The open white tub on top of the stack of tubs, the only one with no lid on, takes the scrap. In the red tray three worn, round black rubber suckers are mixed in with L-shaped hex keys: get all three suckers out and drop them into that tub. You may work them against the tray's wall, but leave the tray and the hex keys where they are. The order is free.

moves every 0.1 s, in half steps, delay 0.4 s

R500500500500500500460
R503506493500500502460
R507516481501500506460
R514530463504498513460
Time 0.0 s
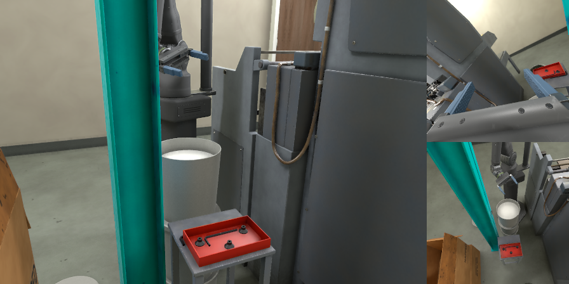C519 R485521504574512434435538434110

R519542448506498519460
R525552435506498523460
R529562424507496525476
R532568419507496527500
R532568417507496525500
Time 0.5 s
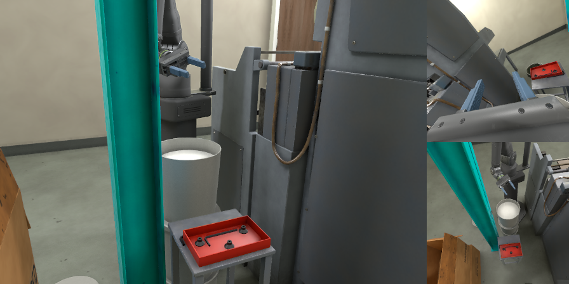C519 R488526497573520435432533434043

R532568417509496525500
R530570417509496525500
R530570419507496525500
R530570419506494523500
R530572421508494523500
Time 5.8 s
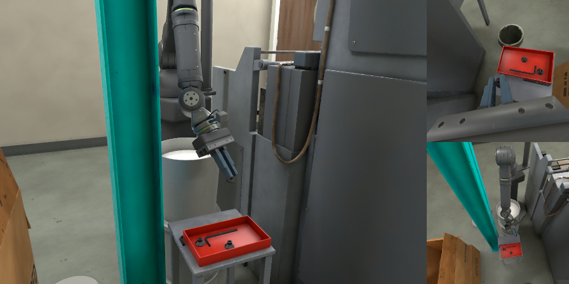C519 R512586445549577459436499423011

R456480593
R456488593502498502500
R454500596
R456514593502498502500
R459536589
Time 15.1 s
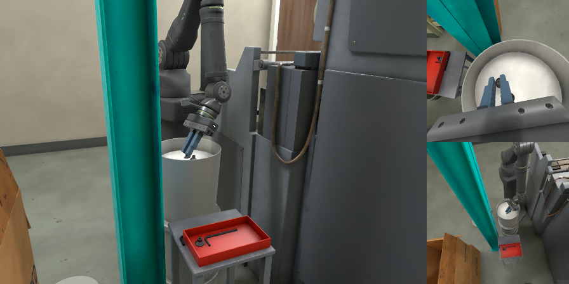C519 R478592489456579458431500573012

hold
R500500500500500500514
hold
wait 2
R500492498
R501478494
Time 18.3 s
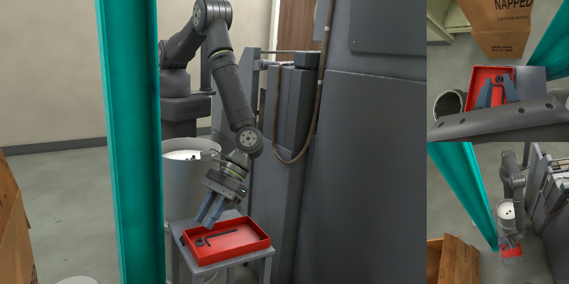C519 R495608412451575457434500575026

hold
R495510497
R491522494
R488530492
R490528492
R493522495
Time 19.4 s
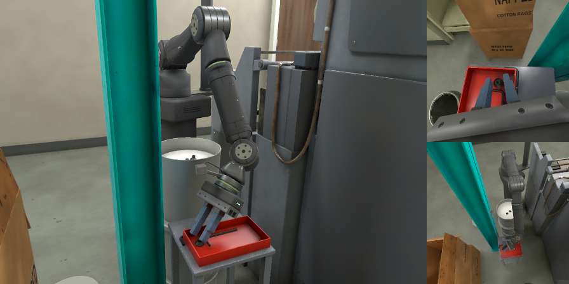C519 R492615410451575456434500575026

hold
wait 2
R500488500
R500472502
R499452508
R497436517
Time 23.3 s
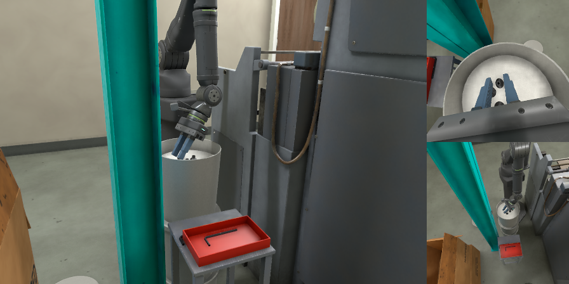C519 R471595492456583464437500578027

R499464506500500500540
R498450511500500500540
R496438521500500500540
R496430531500500500540
R495434538500500500539
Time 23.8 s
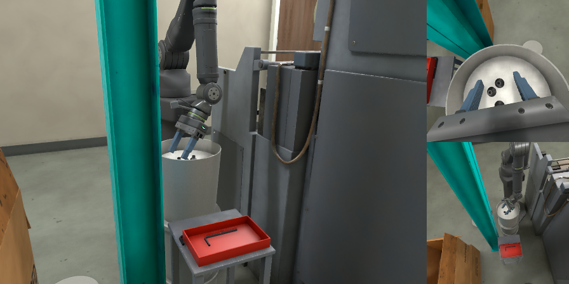C519 R471591492456583464437500578067

R495448540
R494464534
R496478525
R499488514
R499496506
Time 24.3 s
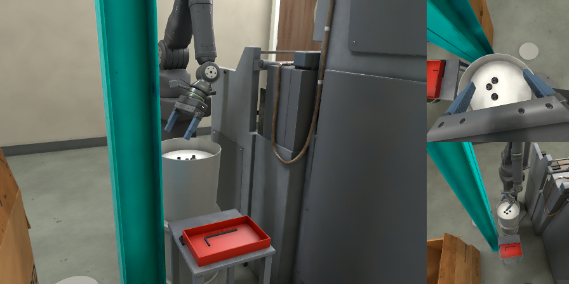C519 R470575500456583464437500578107

hold
hold
hold
hold
hold
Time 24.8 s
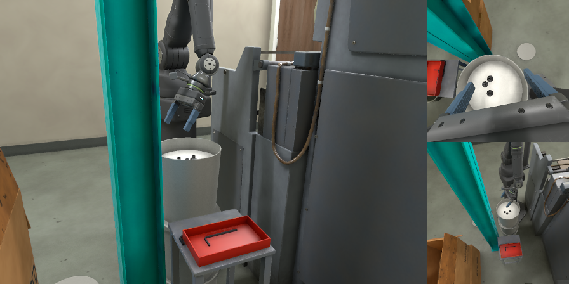C519 R469571504456583464437500578110

hold
hold
hold
hold
hold
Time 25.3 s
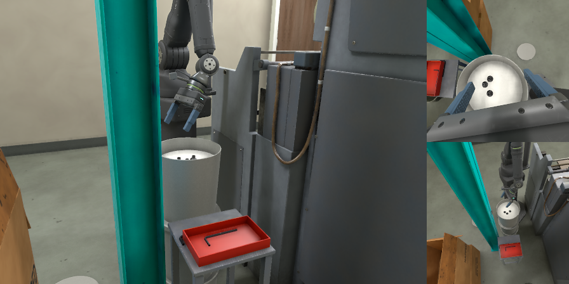C519 R469572504456583464437500578110

hold
hold
hold
hold
hold
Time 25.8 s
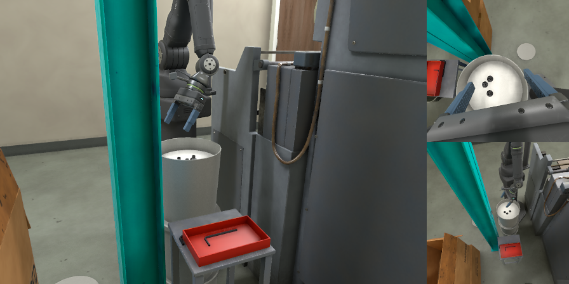C519 R469572504456583464437500578110

done
